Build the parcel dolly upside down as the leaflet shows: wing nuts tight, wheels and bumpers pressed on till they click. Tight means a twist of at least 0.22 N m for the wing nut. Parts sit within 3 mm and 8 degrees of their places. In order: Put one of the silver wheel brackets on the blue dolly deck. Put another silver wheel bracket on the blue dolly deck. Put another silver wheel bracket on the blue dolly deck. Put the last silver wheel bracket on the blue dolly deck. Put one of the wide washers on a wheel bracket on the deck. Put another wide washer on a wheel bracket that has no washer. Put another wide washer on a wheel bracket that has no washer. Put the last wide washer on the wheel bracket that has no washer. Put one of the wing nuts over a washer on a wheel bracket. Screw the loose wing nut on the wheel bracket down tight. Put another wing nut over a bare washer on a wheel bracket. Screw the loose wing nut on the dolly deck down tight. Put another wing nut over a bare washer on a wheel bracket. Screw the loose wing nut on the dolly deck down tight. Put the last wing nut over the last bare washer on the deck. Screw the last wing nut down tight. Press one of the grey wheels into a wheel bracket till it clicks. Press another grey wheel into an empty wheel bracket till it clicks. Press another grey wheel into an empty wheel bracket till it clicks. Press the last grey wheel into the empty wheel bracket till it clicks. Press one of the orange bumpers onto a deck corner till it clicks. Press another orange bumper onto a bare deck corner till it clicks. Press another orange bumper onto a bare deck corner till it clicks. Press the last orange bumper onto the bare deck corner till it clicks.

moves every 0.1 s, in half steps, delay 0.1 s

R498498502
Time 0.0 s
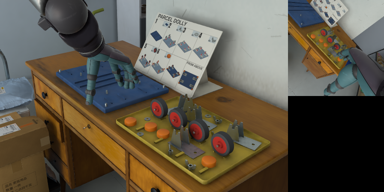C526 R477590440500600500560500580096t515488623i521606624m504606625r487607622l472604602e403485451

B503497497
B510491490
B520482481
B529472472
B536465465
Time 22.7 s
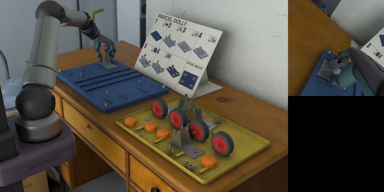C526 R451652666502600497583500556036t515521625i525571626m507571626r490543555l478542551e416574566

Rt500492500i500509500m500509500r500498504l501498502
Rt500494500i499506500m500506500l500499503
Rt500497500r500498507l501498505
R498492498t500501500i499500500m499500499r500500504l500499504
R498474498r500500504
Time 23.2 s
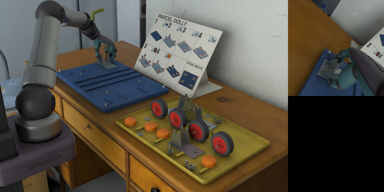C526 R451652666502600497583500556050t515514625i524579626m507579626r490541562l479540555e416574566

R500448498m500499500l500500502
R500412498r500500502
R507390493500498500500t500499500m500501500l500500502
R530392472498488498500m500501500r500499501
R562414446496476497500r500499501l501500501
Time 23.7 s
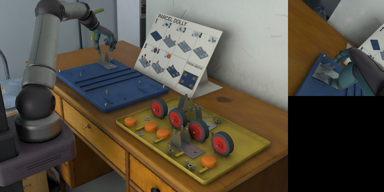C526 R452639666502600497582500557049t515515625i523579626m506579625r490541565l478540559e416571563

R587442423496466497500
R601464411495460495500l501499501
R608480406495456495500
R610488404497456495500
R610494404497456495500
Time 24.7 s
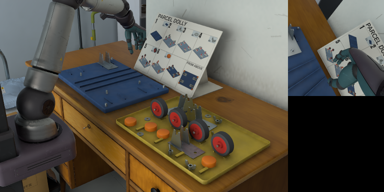C526 R491629632511599494541501591050t515514625i523579626m506579625r490540566l479539560e439551533

R592498383499458494500e567496404
R589496381499458494500
R583496376499458494500
R580496374499458494500
R576498371501458494500
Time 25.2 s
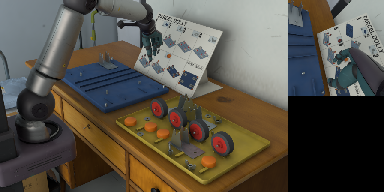C526 R509629609517599497513500599050t515514625i523579626m506579625r490540566l479539560e452550514

R574498369501458494500
R572498369501460494500
R569498366501460494500
R567500366501460494500
R567502366503460494500
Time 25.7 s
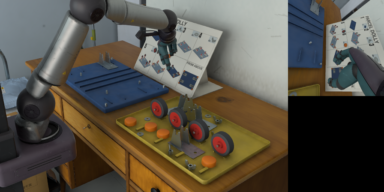C526 R524629583521598503485500599050t515514625i523579626m506579625r490540566l479539560e460552497

R567506366503460494500
R564516371503462494500
R553540392501468494500
R539566419501476496500
R523580451
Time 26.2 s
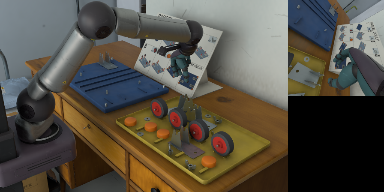C526 R536633559523597510461500592050t515514625i523579626m506579625r490540566l479539560e468559482

R509576475
R501552490
R499528496500498500500
hold
hold
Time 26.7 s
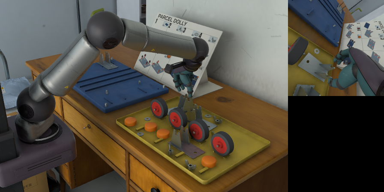C526 R539644555523597511457500590050t515514625i523579626m506579625r490540566l479539560e473564479

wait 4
R498498502
hold
R496500501
hold
hold
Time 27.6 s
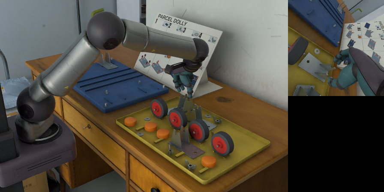C526 R538645555523597511457500590050t515514625i523579626m506579625r490540566l479539560e474564479

R498498500
hold
R500500500
R500512500
R500526500
R498542500
R498552500
R498550500
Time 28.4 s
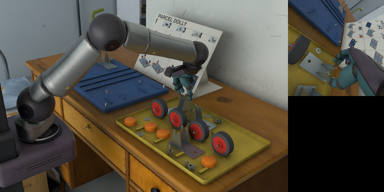C526 R538648555523597511457500590050t515514625i523579626m506579625r490540566l479539560e475566478

R498544500
R498528500
hold
hold
hold
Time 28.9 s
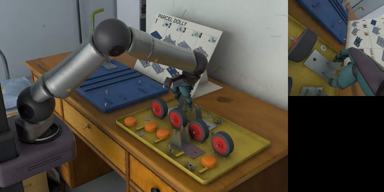C526 R538656555523597511456500590050t515514625i523579626m506579625r490540566l479539560e478569478

Rt500506500i500494500m500494500
Rt500512500i500488500m500488500
Rt500512500i500488500m500488500
Rt500504499i500497499m500498499l500500499
Rt502518495i499493497m499494496r500500498l500500498
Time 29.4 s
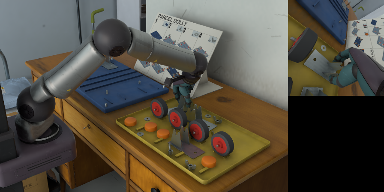C526 R538656555523597511456500590035t515521625i524570626m507571626r490540566l479539560e478569478

Rt503532489i498486495m499487494r500500497l500500497
Rt504536486i498482495m499483493r500500497
R498498500r500500497l501501497
Rt504535486i498480494m500481493r500500497
Rr500500497l501501498
Rr500500497l500500498
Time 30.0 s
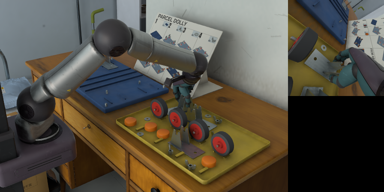C526 R539656555523597511456500590032t515524624i524571625m506571625r490540561l479540555e478569478

hold
Rr500501498l500500498
R498494500
R498474500
R498448500t503535486r499501499l500501499
R498412500
R496386501500502500500
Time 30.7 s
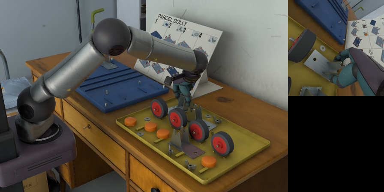C526 R539653555523597511457500590032t515524624i524571625m507571625r490541557l479540552e477568478

R492380513500510500500r500501499l500501499
R486390528500522500500
R480420544500534500500
R474448555500542500500
R472472561500548500500
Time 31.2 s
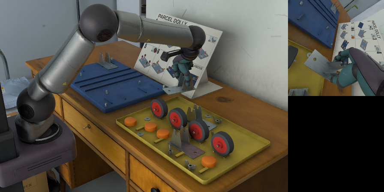C526 R537633559524597509465500594032t515524624i524571625m507571625r490542556l478542551e468559481

R469484562500550500500
R466492560500550500500
R460494555500550500500
R449496546500550500500
R440496538500550498500
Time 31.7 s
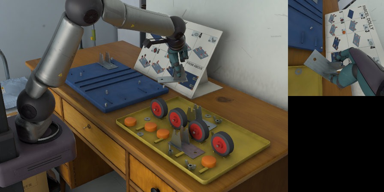C526 R531630570525597500498501600032t515524624i524571625m507571625r490542556l478542551e457551490

R428496529500550498500
R416496521500550498500
R404496511500550500500
R393494504502550500500
R382494492502550500500
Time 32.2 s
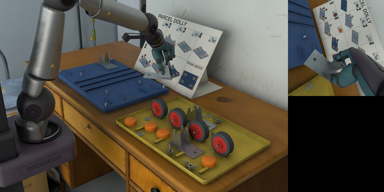C526 R517630576524597491532501595032t515524624i524571625m507571625r490542556l478542551e439543499

R373494485502550500500
R365496480502550500500
R360500475502550500500
R360504473500550500500
R367514472500548500500
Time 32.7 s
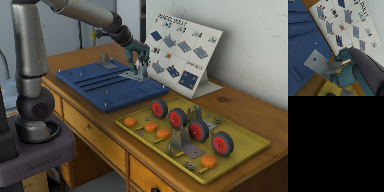C526 R492630574520597484561501579032t515524624i524571625m507571625r490542556l478542551e417540497

R390538477500542500500
R418564483500532500500
R451576489
R475574495
R490552497
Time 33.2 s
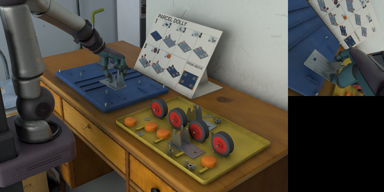C526 R471639570515597479580500561032t515524624i524571625m507571625r490542556l478542551e412540493

hold
hold
hold
hold
hold
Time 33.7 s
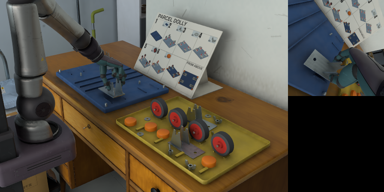C526 R470646569515597479580501560032t515524624i524571625m507571625r490542556l478542551e416540497

hold
hold
R503498496
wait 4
R500500498504502501500
R500502498508504503500
R501506496508504503500
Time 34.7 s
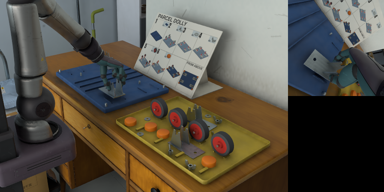C526 R470646569515597479580501559032t515524624i524571625m507571625r490542556l478542551e416540497

R501508496
R501512496504502501500
R500512498
R500514500
R500512500
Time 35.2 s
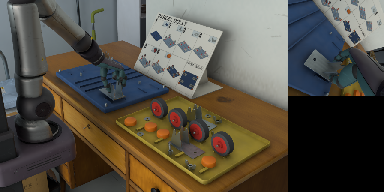C526 R470648569513598482582499558032t515524624i524571625m507571625r490542556l478542551e417540497

R500514498
R500514498
R500514498
R500510498
R498506498
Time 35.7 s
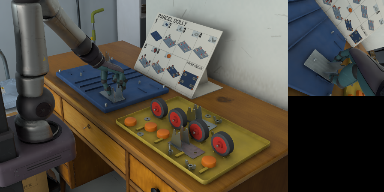C526 R470651569513598483582499558032t515524624i524571625m507571625r490542556l478542551e419540499

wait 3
R500500498t503530490i498483496m498484495r500501500
Rt501513497i499493499m499493499
Rt500499500i500501500m501500500r500499500
R501500496t500497500i500503500m501502500r500499500
Rt500496500i500504500m501504500
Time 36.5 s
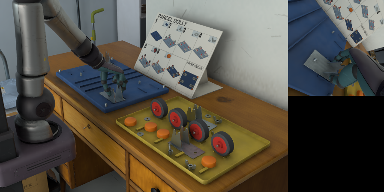C526 R470652569513598483582499558034t515523624i524572625m507572625r490543556l478542551e420540500

Rt500491500i500508500m500508500r500500503l500499503
R500498498t500493500i500505500m499507500r500499504
Rt500497500i500502500m499502500r500497504l501498506
R500494498r500499506
R500476498l500500503
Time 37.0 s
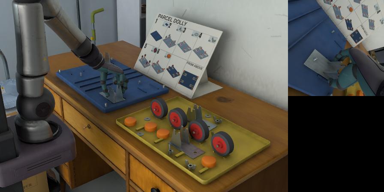C526 R470652569513598483582499558050t514514624i524579625m507580625r490540560l478540555e420540500

R500452498l500500502
R504418499r500500502l500500502
R515400496t501499500i500501500m500501500
R550406489502498502500
R588430480503496505500
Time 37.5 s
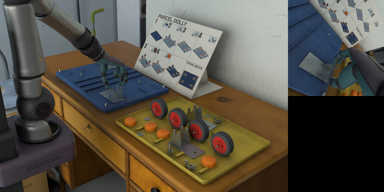C526 R471642569513598483582499558049t515515624i524579625m507579625r490540566l478539559e413540494

R619458474505494505500
R633476470507494505500
R640488466507494505500
R642494465508494503500
R643496459508494503500
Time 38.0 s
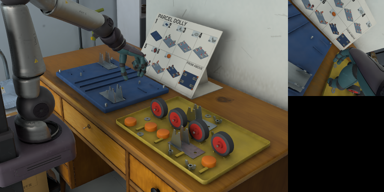C526 R492632565510599487580500560050t515514624i524579625m507579625r490540566l478540559e414540495

R640498452508494503500
R637498444507492505500
R632498435509492505500
R625498424509492505500e587516485
R618500415509492505500
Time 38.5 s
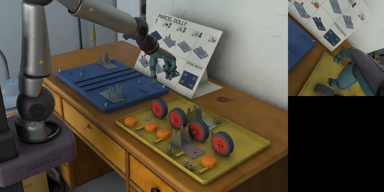C526 R519632556506599492577501564050t515514624i524579625m507579625r490540566l478540559e429541500

R612500406509492507500
R604506403509492507500
R587528411509492505500
R568550427507494505500
R543564451
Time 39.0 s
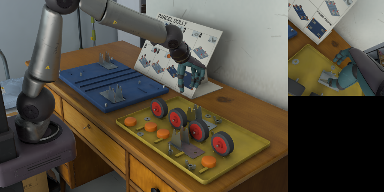C526 R541634539501600498574501568050t515514624i524579625m507579625r490540566l478540559e446545494

R522564475
R507546491
R501526496
hold
hold
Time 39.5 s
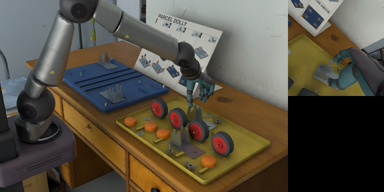C526 R547644533500600500573500569050t515514624i524579625m507579625r490540566l478540559e455550490

hold
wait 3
R496498501
hold
hold
hold
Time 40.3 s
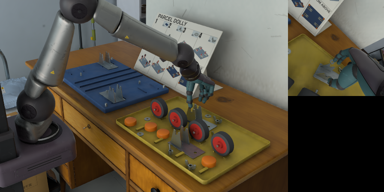C526 R546645533500600500573500569050t515514624i524579625m507579625r490540566l478540559e455550490

hold
R498512498
R498526498
R496544497502498500500
R498552498
R498550498
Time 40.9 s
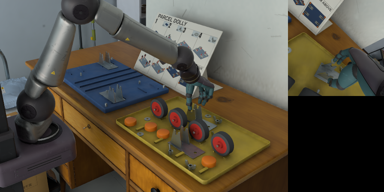C526 R546648533500600500572500569050t515514624i524579625m507579625r490540566l478540559e457551489

R498544500
R498528500
hold
R498504500
hold
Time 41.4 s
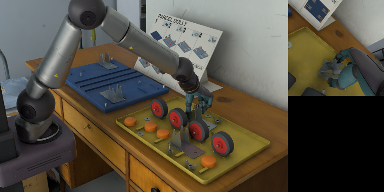C526 R546656533500600500572500569050t515514624i524579625m507579625r490540566l478540559e461553487

hold
Rt500512500i500488500m500488500
hold
Rt500511500i500489500m500489500
Rt500508498i499496499m499497498
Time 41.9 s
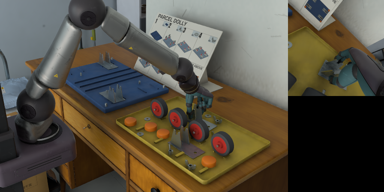C526 R546656533500600500572500569035t515521625i524571626m507571626r490540566l478540559e461553487

Rt502523494i498490497m499491496r500500497l501500498
Rt504536487i498484495m499484493
Rt504536486i498482494r500500497l501500497
Rt504537486i498479494m499481493r500500497
Rr500500497l500500498
Rr500500497l500500498
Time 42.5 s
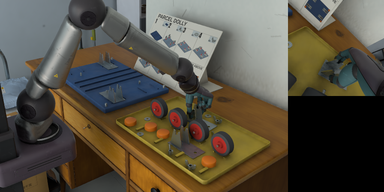C526 R546656533500600500572500569032t515524624i524570625m506570625r490540562l479540556e461553487

Rt504537485r500500497l500500498
hold
Rr500501498l500501498
R498486500
R496464501
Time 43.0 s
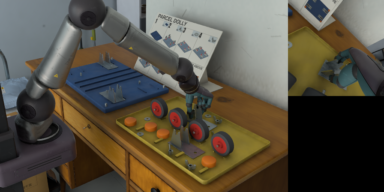C526 R546656533500600500572500569032t515523624i524570626m506570625r491540558l479540553e461553487

R486434510t503536486i498480494r499501499l500501499
R468406524500502500500t503535487m500482493
R448396541
R425402561t503533487i497481494r500501499
R409420574500502500500t503533488i497482494m499483493l500500499
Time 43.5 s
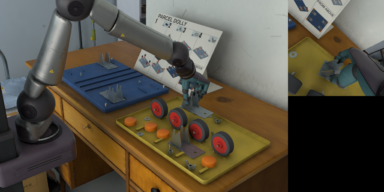C526 R541642537500600501572500569032t515523624i525570626m507570626r490541557l478542552e452548490

R398438583500504500500t503532489i497482495r500502499
R393454588t504533488
R389466590500504500500
R387476592t504534487i498481494
R386482594500502500500
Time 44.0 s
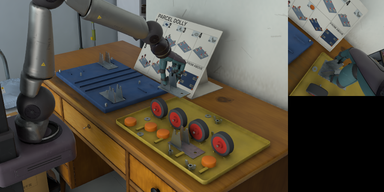C526 R521632555500600500574500567032t515523624i523570626m506570625r490543556l478542551e434542497

R386488594500502500500
R386492594500504500500
R386494594t503535487m500482493
R386496594500504500500
R386496594
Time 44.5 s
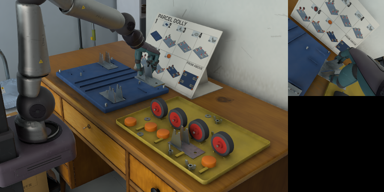C526 R499630574500600500575500566032t515523624i523570626m507570625r490543556l478542551e423540498

R384496593
R384496593502504500500
R386498594
R386498596502504500500
R386498596500504500500
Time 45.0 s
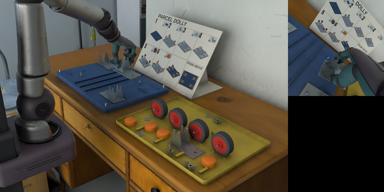C526 R476630593500600500576500564032t515523624i523570625m507570625r490543556l478542551e421540500

R386496596500504500500
R386496594
R387498592502504500500
R387500592
R387504592500504500500
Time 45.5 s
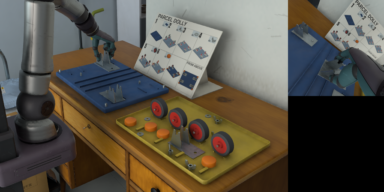C526 R454630612500600500578500563032t515523624i523570625m507570625r490543556l478542551e426542510

R386508594e517530595
R384514593500504500500
R387522592
R391534588
R398548583502502500500
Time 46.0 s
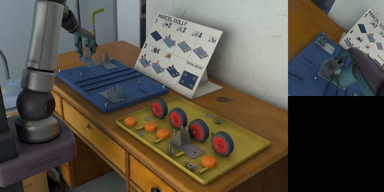C526 R432633631500600500580500561032t515523624i523570625m507570625r490543556l478542551e428548529

R414558567
R439562546500502500500
R464552525
R485534510
hold
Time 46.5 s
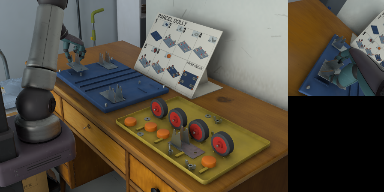C526 R418645642500600499580501560032t515523624i523570625m507570625r490543556l478542551e425557546

R498502500502500500500
R498498498t504534487
hold
hold
R499496496498502500500
R497498495494502497500
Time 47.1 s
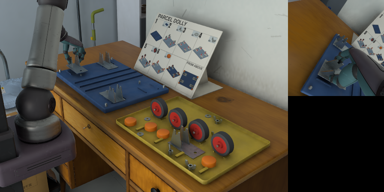C526 R417646643499600500580500560032t515523624i523570625m507570625r490543556l478542551e424557547

R497502494493502495500
R497506495
R499508496
R501510496
R501512496
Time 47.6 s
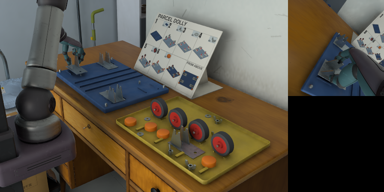C526 R417648642501600497581501559032t515523624i523570625m507570625r490543556l478542551e423558549

R500512498
R500512498
R498512498
R499512496
R499510496
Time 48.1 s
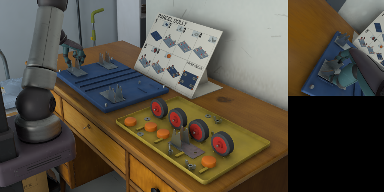C526 R417651642502600497581501559032t515523624i523570625m507570625r490543556l478542551e423559550

hold
hold
R498500498t505535487m498482493
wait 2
R500498498t504530490i499484496m500484494
Rt502513497i500493499m500493498
Rt500499500i500501500m500501500
Rt500497500i499503500m500503500
Rt500496500i499505500m500505500
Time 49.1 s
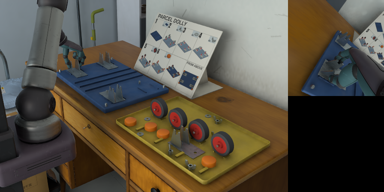C526 R417652642502600497581500559034t515522624i524571626m506571626r490543556l478542551e423560551

Rt500492500i500509500m500509500r500498504l500499503
Rt500494500i501505500m500505500
Rt500497500r500498507l501498506
Rr500500504
Rt500501500r500500503l500500503
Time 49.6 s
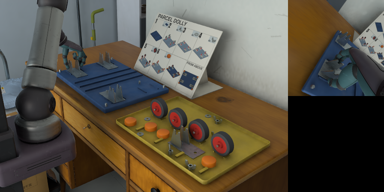C526 R417652642502600497581501559050t515514624i524579626m506579626r490541560l478540555e423560551

R501496496r500500502l500500502e508502501
Rr500500502
Rr500500502
Rl501500501
R501498496r500499501
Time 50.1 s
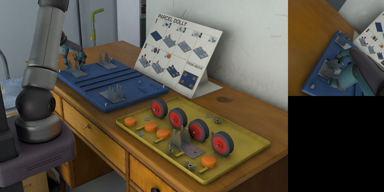C526 R417651642502600497581501559049t515515624i524579626m506579626r490541565l478539559e424560551

hold
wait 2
R500462498
R503424496500502500500
R510390483502508500500
R523380467500518500500t500501500i500499500m500499500
